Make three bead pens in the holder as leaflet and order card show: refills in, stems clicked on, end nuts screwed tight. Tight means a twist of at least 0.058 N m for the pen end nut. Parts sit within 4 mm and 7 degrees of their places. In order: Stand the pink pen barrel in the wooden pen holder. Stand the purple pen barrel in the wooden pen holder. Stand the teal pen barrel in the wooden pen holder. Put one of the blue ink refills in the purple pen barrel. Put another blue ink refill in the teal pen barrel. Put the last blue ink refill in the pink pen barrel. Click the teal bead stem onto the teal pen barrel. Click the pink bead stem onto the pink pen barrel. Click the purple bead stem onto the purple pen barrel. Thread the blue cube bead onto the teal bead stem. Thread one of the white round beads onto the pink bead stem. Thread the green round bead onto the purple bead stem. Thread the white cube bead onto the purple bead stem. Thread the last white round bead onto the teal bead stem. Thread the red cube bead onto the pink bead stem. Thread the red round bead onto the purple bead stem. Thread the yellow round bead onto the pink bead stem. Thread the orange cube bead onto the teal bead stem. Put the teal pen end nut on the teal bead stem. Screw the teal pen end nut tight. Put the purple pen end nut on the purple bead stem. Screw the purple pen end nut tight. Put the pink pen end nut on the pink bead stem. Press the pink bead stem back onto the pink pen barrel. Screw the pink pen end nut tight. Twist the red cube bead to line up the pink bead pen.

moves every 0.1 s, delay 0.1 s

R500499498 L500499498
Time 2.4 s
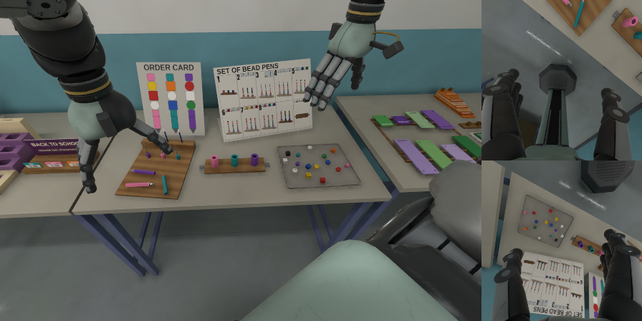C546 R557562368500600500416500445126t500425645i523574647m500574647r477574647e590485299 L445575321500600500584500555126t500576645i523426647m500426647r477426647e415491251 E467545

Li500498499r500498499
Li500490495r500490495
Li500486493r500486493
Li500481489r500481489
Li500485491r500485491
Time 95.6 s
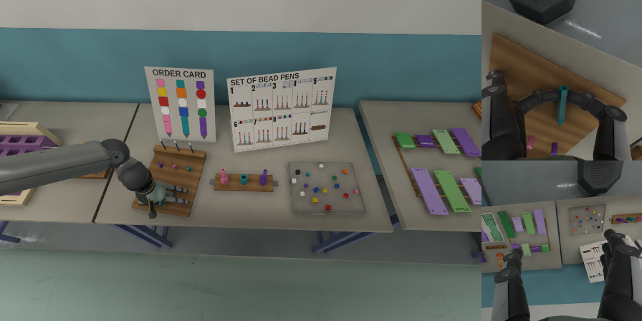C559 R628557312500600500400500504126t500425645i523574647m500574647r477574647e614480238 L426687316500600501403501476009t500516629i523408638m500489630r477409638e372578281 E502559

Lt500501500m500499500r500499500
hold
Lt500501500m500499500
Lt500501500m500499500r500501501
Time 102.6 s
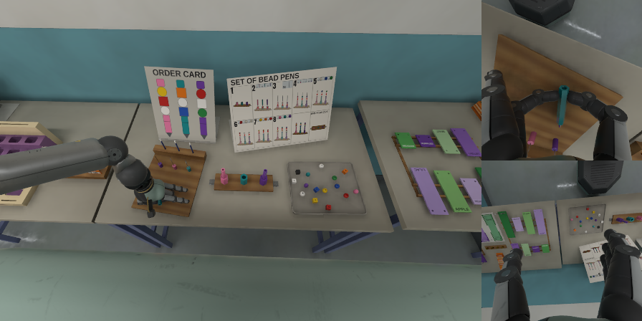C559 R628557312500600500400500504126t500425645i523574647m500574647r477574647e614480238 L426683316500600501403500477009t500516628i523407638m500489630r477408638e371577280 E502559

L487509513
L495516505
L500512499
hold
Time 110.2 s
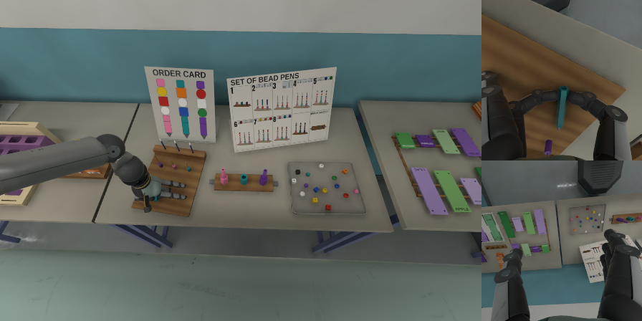C559 R628557312500600500400500504126t500425645i523574647m500574647r477574647e614480238 L421688320500600500403500477011t500517628i523401632m500488630r477399630e372579280 E502559

Li500506505r500506505
L499500499t500496499i500506505r500506505
Li500506505r500506505
hold
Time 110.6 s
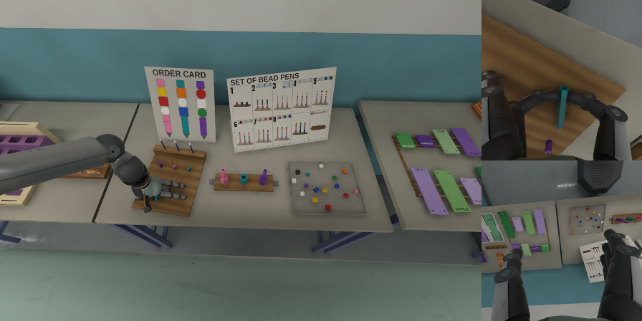C559 R628557312500600500400500504126t500425645i523574647m500574647r477574647e614480238 L421688320500600500403500477010t500517629i523403634m500489630r477403634e372579280 E502559

hold
L499491499500500501500
L498483498
L499486499
L500495498501500500500
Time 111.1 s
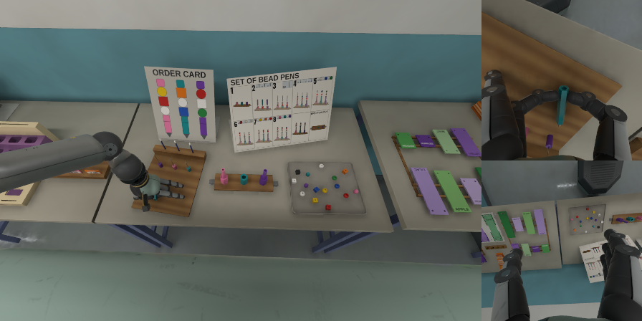C559 R628557312500600500400500504126t500425645i523574647m500574647r477574647e614480237 L421685320500600500403500478010t500516629i523407637m500489630r477407637e371577279 E502559

L500505499
L500512499
L500509499
hold
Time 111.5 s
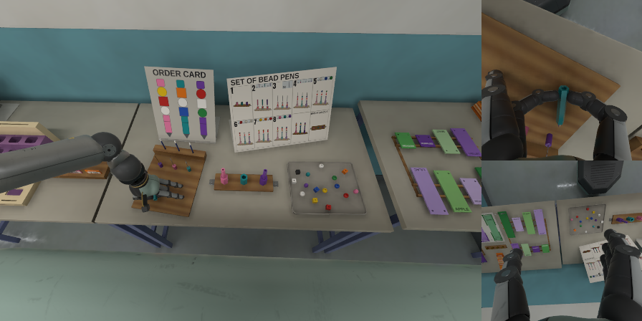C559 R628557312500600500400500504126t500425645i523574647m500574647r477574647e614480238 L420686320500600501403500478010t500516629i523408638m500489630r477408638e371578279 E502559

hold
hold
L500500499
L500502499
L500503500
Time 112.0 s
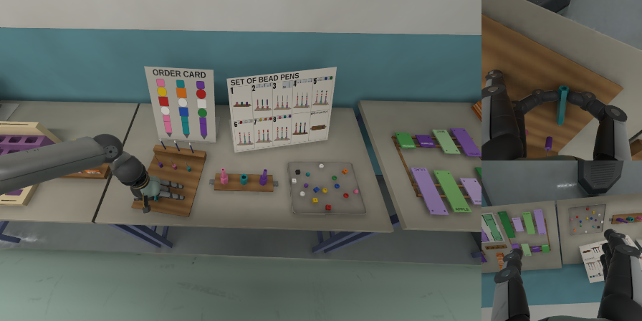C559 R628557312500600500400500504126t500425645i523574647m500574647r477574647e614480238 L421687320500600501403500478010t500516629i523408638m500489630r477408638e371578279 E502559

L500499499
hold
hold
hold
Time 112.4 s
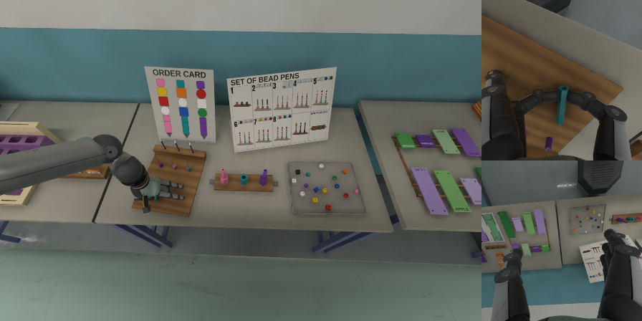C559 R628557312500600500400500504126t500425645i523574647m500574647r477574647e614480238 L421687320501600501403501478010t500516629i523407637m500489630r477408638e371578279 E502559

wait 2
Lr500501501
Lt500499499m500502499
Lt500501500m500499500r500499500
hold
Lt500501500m500499500
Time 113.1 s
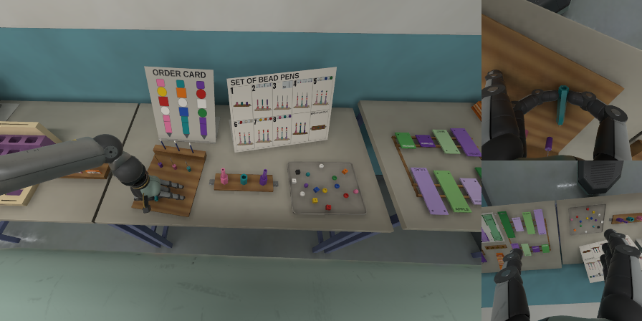C559 R628557312500600500400500504126t500425645i523574647m500574647r477574647e614480238 L421687320500600501403501478011t500517629i523407638m500488631r477408638e371578279 E502559

Lt500501500m500499500
Lt500502500m500498500
Lt500506500i500498499m500494500r500498499
Lt500505500i500494495m500494500r500494495
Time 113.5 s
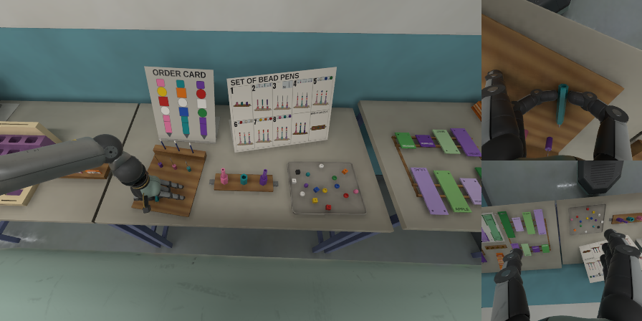C559 R628557312500600500400500504126t500425645i523574647m500574647r477574647e614480238 L421687320500600501403501478014t500518629i523407638m500486631r477408638e371578279 E502559

Lt500503500i500494495m500495500
Li500496496r500492494
Li500496497r500494495
Li500496496
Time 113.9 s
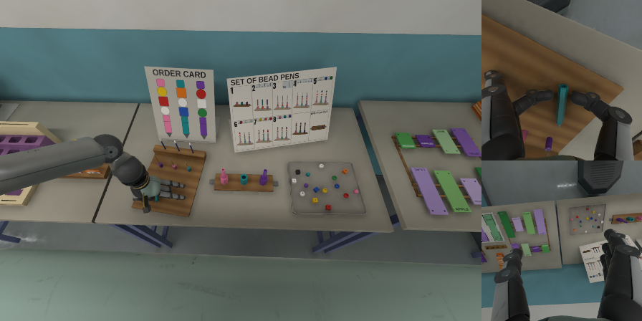C559 R628557312500600500400500504126t500425645i523574647m500574647r477574647e614480238 L421687320500600501403500478024t500522628i523405636m500480631r477400632e371578279 E502559

L500495500r500498498
L499489499i500496497
L499482499
L500477499499500500500i500496497r500497497
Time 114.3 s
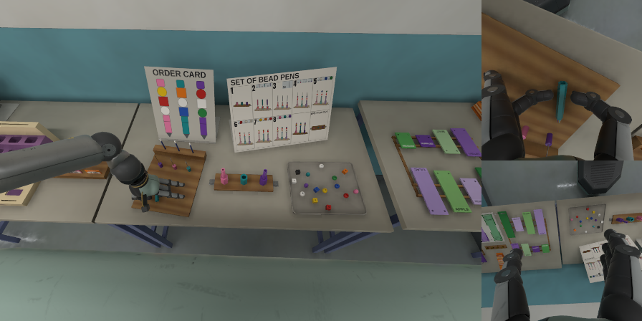C559 R628557312500600500400500504126t500425645i523574647m500574647r477574647e614480237 L420684320500600501403500478024t500522629i523404635m500480631r477400631e370577279 E502559

L499484499i500496497
L500496499i500496496
L500503499
Li500496496
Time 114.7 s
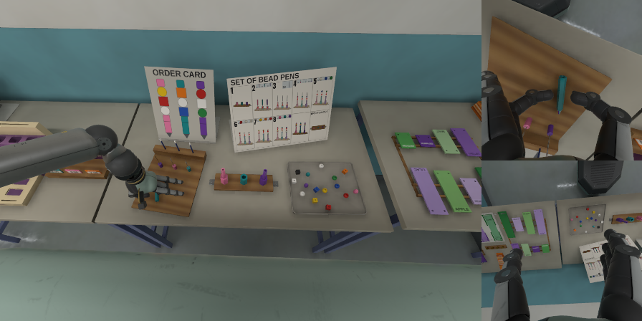C559 R628557312500600500400500504126t500425645i523574647m500574647r477574647e614480238 L420679320500600500403500478024t500522629i523401632m500480631r477400631e369575279 E502559

Li500496496
Li500496496
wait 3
Li500496496
hold
hold
L500500499
L500502499i500496496
L500504498
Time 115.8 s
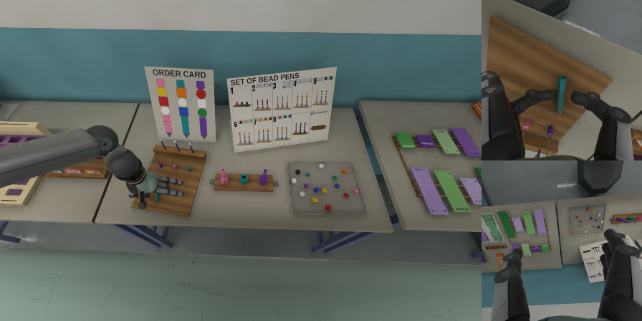C559 R628557312500600500400500504126t500425645i523574647m500574647r477574647e614480238 L420680320500600500403500478024t500522629i523402633m500480631r477400631e369575279 E502559

L500505498
L500505499i500494494
L500505499
L500505499500501501500i500496496
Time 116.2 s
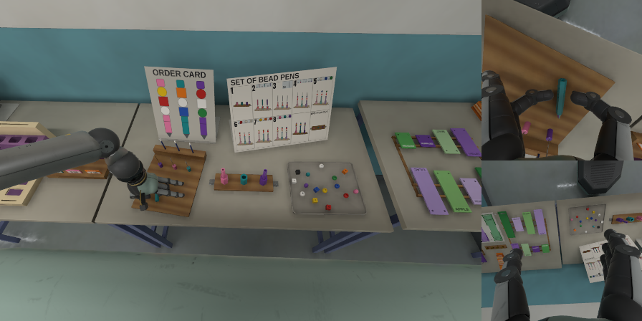C559 R628557312500600500400500504126t500425645i523574647m500574647r477574647e614480238 L420682320500600500403500478024t500522629i523402633m500480631r477400631e370576279 E502559

L500505499i500496496
L500505499500500500500
L500505499i500496496
L500505499
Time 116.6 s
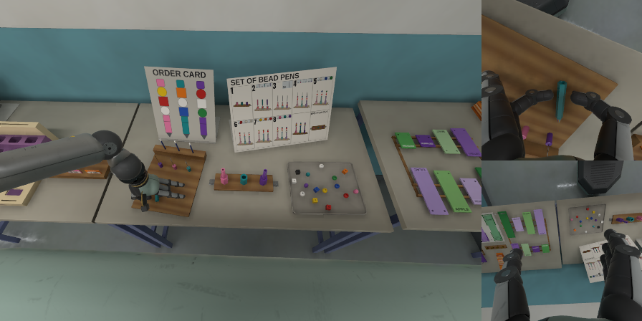C559 R628557312500600500400500504126t500425645i523574647m500574647r477574647e614480238 L420684320499600500402499478024t500522629i523402633m500480631r477400631e371578279 E502559

L500505499
L500505499
L500505499i500496496
L500505499
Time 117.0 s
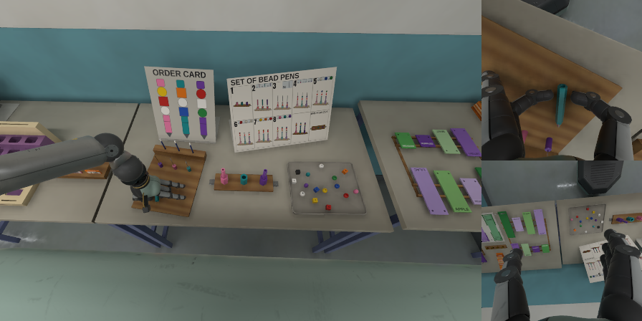C559 R628557312500600500400500504126t500425645i523574647m500574647r477574647e614480238 L420687320500600500402499478024t500522629i523402633m500480631r477400631e371579279 E502559

L500504499
L499503499i500494495
L500499499
hold
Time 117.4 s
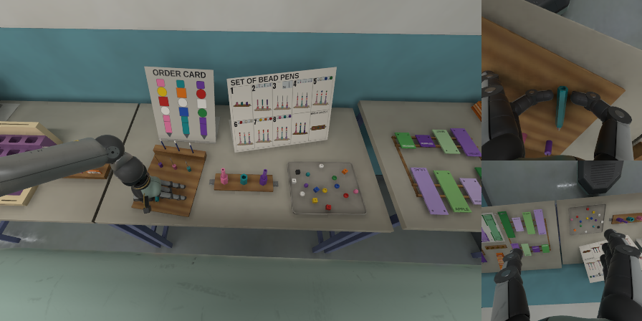C559 R628557312500600500400500504126t500425645i523574647m500574647r477574647e614480238 L420689320500600500402500478024t500522628i523401633m500480630r477400631e371579280 E502559

Li500498498
hold
hold
hold
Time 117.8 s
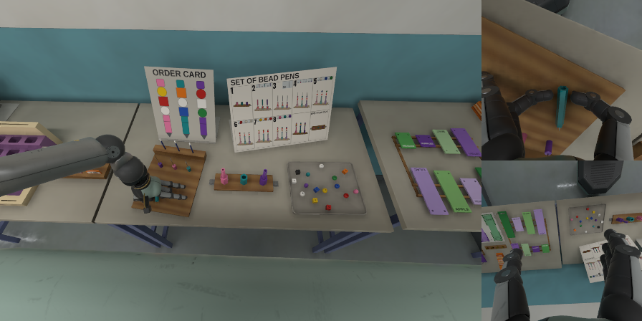C559 R628557312500600500400500504126t500425645i523574647m500574647r477574647e614480237 L421688320500600500402500478024t500522628i523398630m500480630r477400631e372579279 E502559

Lt500497500i500499499m500503500r500498498
L499500499t500495500m500505500
Lm500505500
Lt500496500m500505500
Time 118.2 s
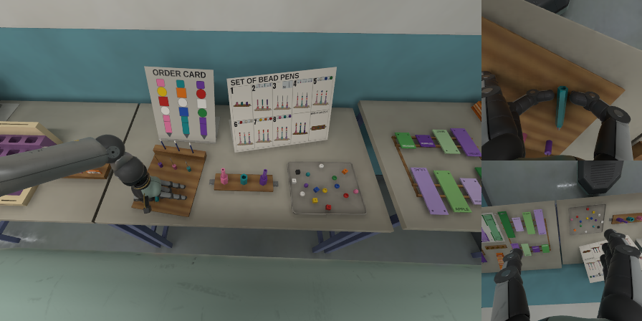C559 R628557312500600500400500504126t500425645i523574647m500574647r477574647e614480238 L420688320499600500402500478020t500520628i523399631m500482631r477400632e372579280 E502559

Lm500505500
L500500499t500497500m500505500
Lt500497500m500502500
Lt500500499m500502499
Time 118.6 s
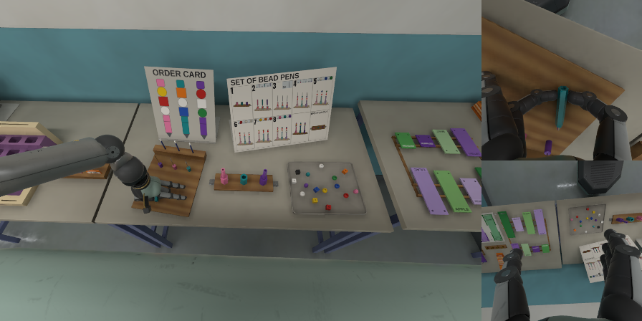C559 R628557312500600500400500504126t500425645i523574647m500574647r477574647e614480238 L420688320500600500402500478013t500517629i523399631m500487631r477400632e371579279 E502559

L500501499t500499498i500501501m500505497r500501500
Li500504504r500504503
Lt500497499i500506505m500505498r500505504
Li500507505r500505504
